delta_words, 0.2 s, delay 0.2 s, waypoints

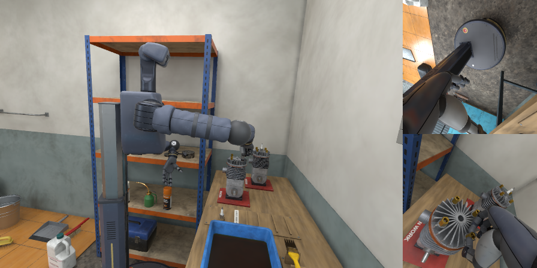R 258 348 1096, 0 100 1, 25 -1 97, 1, tips 18 35 106, 19 58 109, 7 43 68, -10 40 61, -21 40 55. L -134 483 1114, 42 40 -81, 60 -80 -9, 96, tips 15 12 123, 21 -106 124, 4 -106 125, -13 -107 122, -28 -104 102. Base. Camera 602, 1 18 98, 100 -5 0

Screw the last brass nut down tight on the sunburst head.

R left 1 near 1 tipnear 1 cw 6 close 1t503524484i505476481m500500498r500500498l500500498 L up 1 tipaway 0 B500500500
